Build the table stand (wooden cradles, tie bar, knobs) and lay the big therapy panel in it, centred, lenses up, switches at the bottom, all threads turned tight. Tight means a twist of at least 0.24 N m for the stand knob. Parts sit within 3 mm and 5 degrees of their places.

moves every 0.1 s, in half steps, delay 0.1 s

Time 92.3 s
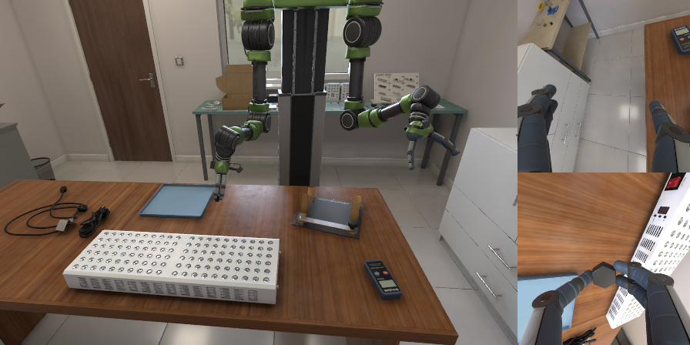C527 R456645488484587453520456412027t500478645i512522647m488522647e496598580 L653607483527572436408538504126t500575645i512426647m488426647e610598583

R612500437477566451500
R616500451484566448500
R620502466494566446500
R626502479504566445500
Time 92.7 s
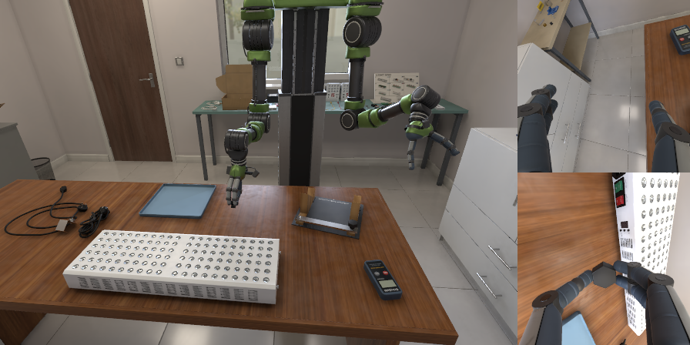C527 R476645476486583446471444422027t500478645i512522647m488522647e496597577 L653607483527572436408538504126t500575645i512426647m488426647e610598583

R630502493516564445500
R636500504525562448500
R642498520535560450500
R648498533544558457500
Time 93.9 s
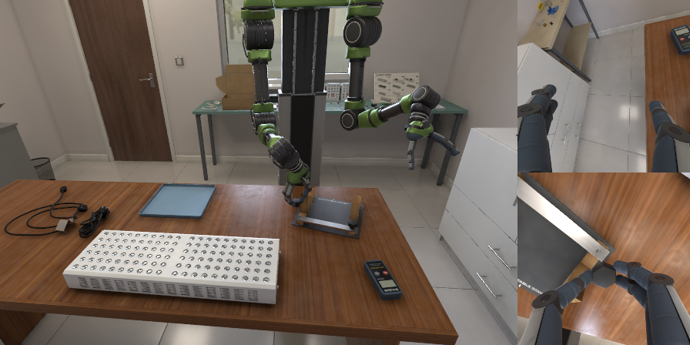C527 R533652486499600500408499461027t500478645i512522647m488522647e502595564 L653608483527572436408538504126t500575645i512426647m488426647e610598583

R500516502500500498500
R498504502
hold
hold
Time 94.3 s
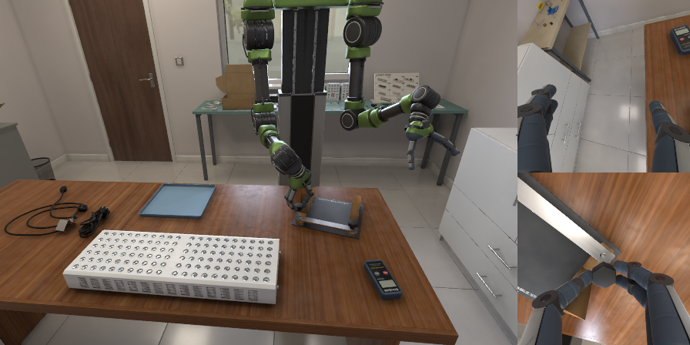C527 R534656486499600500408500461027t500478645i512522647m488522647e502595564 L653607483527572436408538504126t500575645i512426647m488426647e610598583

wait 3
R498500502
hold
hold
R501506496498500502500
R505512491t500506499
R510516484497498505500t500505499i500494498m500494498
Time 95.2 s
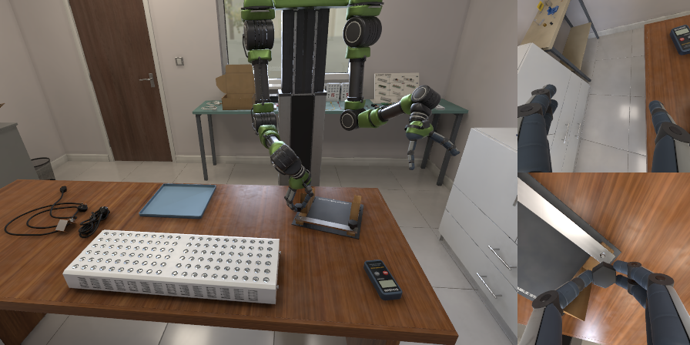C527 R534657486499600500408499461027t500478645i512522647m488522647e502595563 L653607483527572436408538504126t500575645i512426647m488426647e610598583

R510518482497498505500
R506514487
R503512493
R502510498
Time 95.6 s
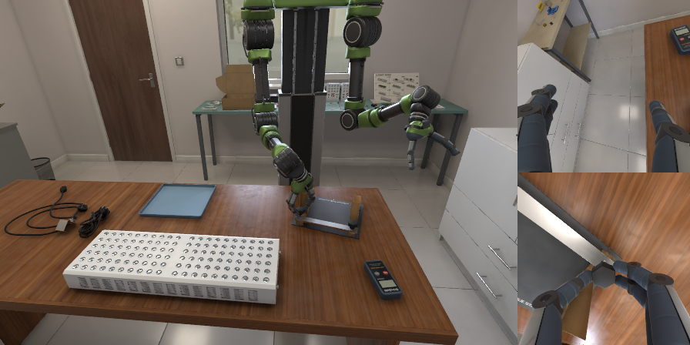C527 R536659483497600499408497461027t500477646i512521646m488522646e503594561 L653607483527572436408538504126t500575645i512426647m488426647e610598583

R500510502t500507498
R500508502
R498508502500502500500m500494498
R498506502500514500500i500494498
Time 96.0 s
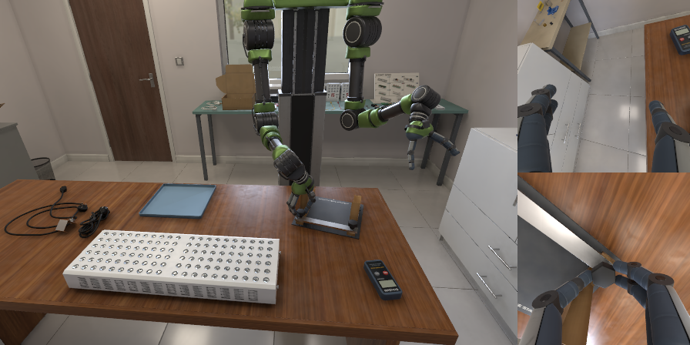C527 R536661483497600499408497460027t500477646i512522646m488522646e503594560 L653607483527572436408538504126t500575645i512426647m488426647e610598583

R498502502500530500500
R498500502500542500500t500507498i500493498m500492498
R498500502500546500500t500508498i500492498
R498500502498548500500
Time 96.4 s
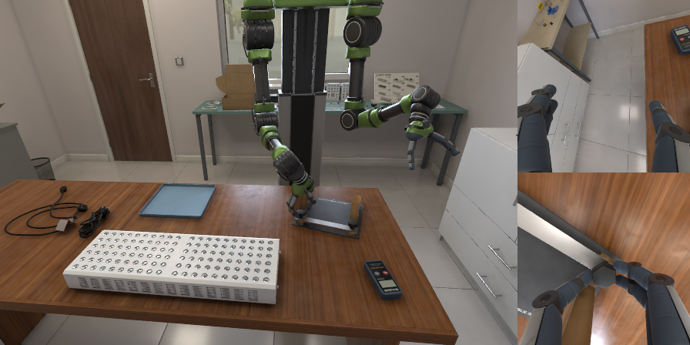C527 R536662483497600499404497472027t500478645i512522646m488522646e503594562 L653607483527572436408538504126t500575645i512426647m488426647e610598583

R498500502498548500500
R498500502498550500500
R500500502500550500500
R498500500500550500500
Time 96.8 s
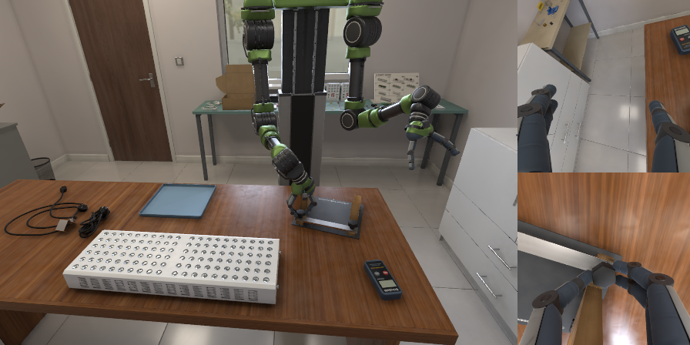C527 R536662483496600500400496501027t500478645i512522647m488522646e502596567 L653607483527572436408538504126t500575645i512426647m488426647e610598583

R498500500500548500500
R498500500500546500500
R498500502500542500500
R498500500500530500500
